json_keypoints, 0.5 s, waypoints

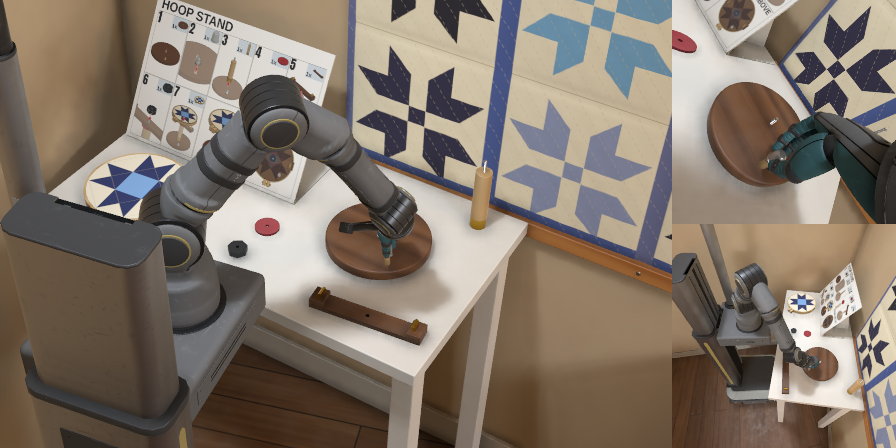R 373 -248 62, 1 3 -100, 98 19 2, 10, tips 13 29 104, 20 52 105, 5 52 105. Base. Camera -1040 -696 1425, 70 27 -66, 37 -93 1
{"arm": {"points": [371.8, -250.9, 182.0, 358.3, -250.6, 61.8, 387.8, -244.9, 62.2], "thumb": [12.8, 29.1, 104.1], "index": [20.1, 51.6, 105.4], "middle": [5.2, 52.0, 104.9]}, "base": [0.0, 0.0, 0.000]}

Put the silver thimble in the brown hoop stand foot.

{"arm": {"points": [370.2, -257.2, 168.2, 364.1, -250.4, 48.1, 383.7, -246.6, 49.0], "thumb": [13.7, 37.8, 101.3], "index": [19.1, 47.0, 104.3], "middle": [5.1, 47.1, 102.9]}}
